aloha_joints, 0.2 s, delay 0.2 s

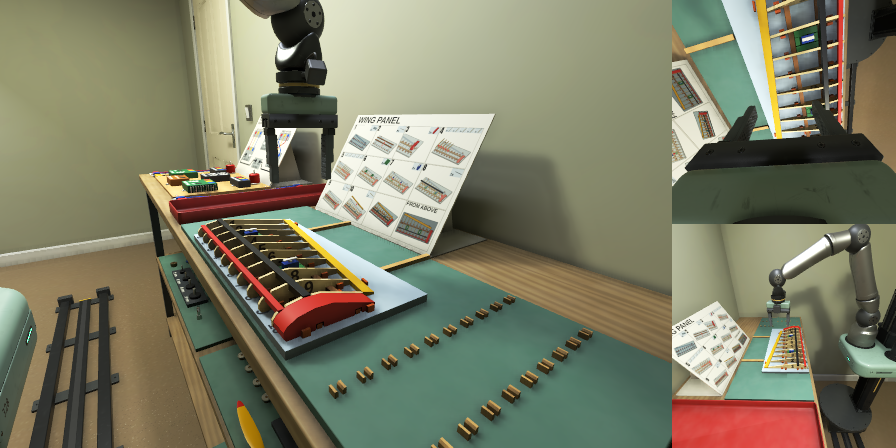R joints -3 18 5 100 -2 61 107, 525 60 165, 0 0 -100, -99 15 0, 80. Torso joints 488. Camera 265 -420 250, 54 78 -30, 82 -57 1
[-0.046, 0.318, 0.094, 1.752, -0.032, 1.070, 1.873, 0.72, 0.488]

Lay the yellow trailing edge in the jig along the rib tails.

done
